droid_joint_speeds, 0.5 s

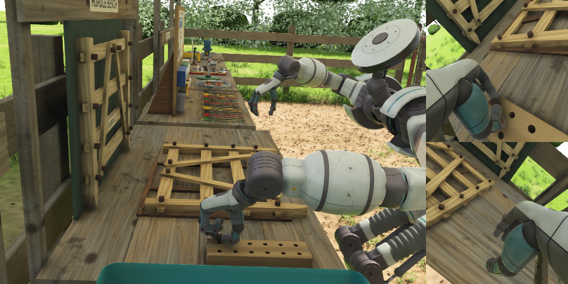R joints 144 100 -90 135 84 -72 27, 528 -424 159, -1 0 -100, 98 17 -1, 52, tips 21 22 153, 30 94 155, 5 94 155. L joints 106 76 -67 81 106 -59 -35, 775 594 38, 2 -1 -100, -84 55 -3, 3, tips 24 -40 133, 27 -73 135, 8 -54 83. Torso joints 273. Base. Camera 834 1540 588, -3 -96 -29, -100 2 5

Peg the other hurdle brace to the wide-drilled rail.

[0.00, 0.00, 0.00, 0.00, 0.00, 0.00, 0.00, 0.57, 0.000, 0.000, 0.000, 0.000, 0.000, 0.000, 0.000, 0.000, 0.000, 0.11, 0.04, 0.10, 0.16, -0.08, -0.18, 0.20, 1.00, 0.000, 0.000, 0.000, 0.000, 0.000, 0.000, 0.000, -0.002, -0.001, 0.000, 0.000, 0.000, 0.000]
